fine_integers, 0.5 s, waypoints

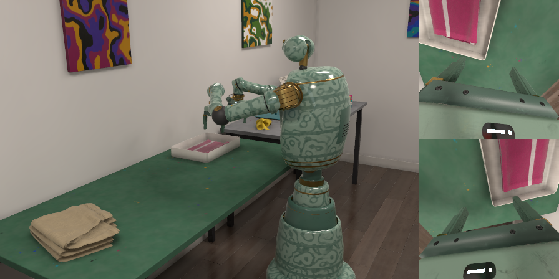R 522 -169 190, 9 1 -100, 100 -1 9, 100. L 529 88 190, 7 2 -100, -100 1 -7, 99. Base. Camera -619 2029 764, 50 -82 -27, -86 -51 -3
52184,-16943,18982,21890,21730,1014,9965,52916,8781,19044,-21680,21799,-579,9912,0,0,0

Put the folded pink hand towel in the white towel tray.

46609,-17355,20982,21882,21727,1102,10459,47779,11540,21044,-21616,21856,-671,10205,-4,12,2
